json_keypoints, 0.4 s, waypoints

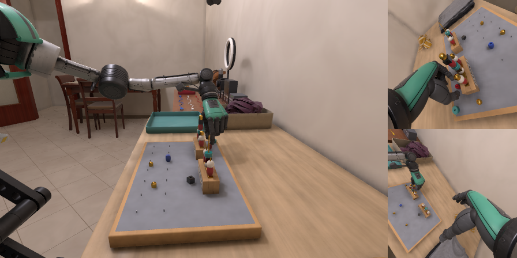R 552 4 426, 0 0 -100, 86 52 0, 96, tips 15 -12 123, 21 106 124, 4 106 125, -13 107 122, -28 104 102. L 627 288 68, 1 0 -100, -26 97 0, 19, tips 15 -23 124, 15 -71 126, 7 -43 74, -10 -40 66, -21 -39 59. Camera 576 -359 319, -1 95 -32, 100 1 1
{"right": {"points": [552.8, 4.2, 545.9, 502.6, -25.9, 426.2, 602.0, 34.0, 425.7], "thumb": [14.9, -12.0, 123.1], "index": [21.1, 105.6, 124.2], "middle": [3.9, 106.3, 125.3], "ring": [-12.5, 106.7, 121.6], "little": [-28.1, 104.4, 102.2]}, "left": {"points": [625.4, 288.0, 187.7, 621.6, 306.4, 67.6, 631.5, 269.0, 67.8], "thumb": [14.9, -23.3, 124.1], "index": [15.4, -70.9, 125.8], "middle": [6.5, -43.1, 73.7], "ring": [-9.9, -39.9, 65.6], "little": [-21.2, -38.9, 59.5]}}

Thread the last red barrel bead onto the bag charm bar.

{"right": {"points": [552.8, 4.1, 545.9, 502.7, -26.0, 426.1, 602.0, 33.9, 425.7]}, "left": {"points": [626.4, 288.8, 167.6, 623.7, 303.0, 47.5, 631.5, 274.0, 47.7], "thumb": [15.0, -29.6, 124.1], "index": [15.5, -62.0, 125.2], "middle": [6.5, -43.1, 73.1], "ring": [-9.9, -40.0, 65.3], "little": [-21.0, -39.6, 58.6]}}
